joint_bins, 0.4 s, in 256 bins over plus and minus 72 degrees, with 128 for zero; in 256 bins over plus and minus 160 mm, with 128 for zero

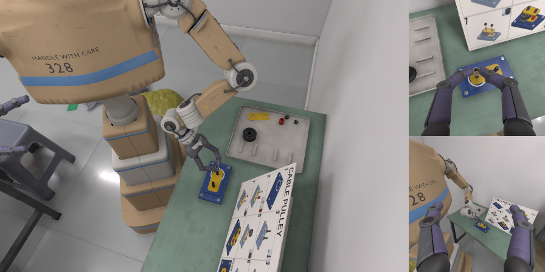R joints 37 47 -12 121 -61 39 159, 301 -116 522, -13 99 -7, 99 13 0, 126, tips 0 -74 146, 0 74 147. L joints 28 39 -85 111 -24 -101 -123, 300 312 91, 49 48 -73, 70 -71 0, 9, tips 0 12 146, 0 -14 146. Torso joints 624. Base. Camera 735 254 993, -54 4 -84, 20 98 -8

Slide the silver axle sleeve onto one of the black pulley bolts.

128 128 128 128 128 128 128 255 128 128 128 128 128 128 129 127 126 126 127 130 131 0 128 128 128 128 128 128 128 128 128 128
